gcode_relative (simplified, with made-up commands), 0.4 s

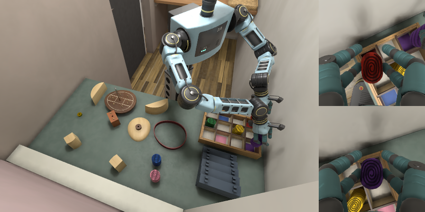R 635 -42 1001, 52 18 -83, 33 -94 0, 31, tips 19 -24 131, 19 23 131, -19 24 131, -19 -24 131. L 540 73 1014, 51 10 -85, 19 -98 0, 31, tips 19 24 131, 19 -23 131, -19 -24 131, -19 24 131. Base. Camera 611 -644 1769, -49 30 -82, 56 83 -3

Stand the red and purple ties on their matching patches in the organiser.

T1 G91 G1 X0.5 Y0.0 Z-53.2 A0.0 B0.0 C0.0 S31.1
T2 G91 G1 X1.4 Y0.4 Z-64.0 A-0.1 B0.3 C0.6 S31.4
T2 M100 (ring) 0.0 1.3 0.7
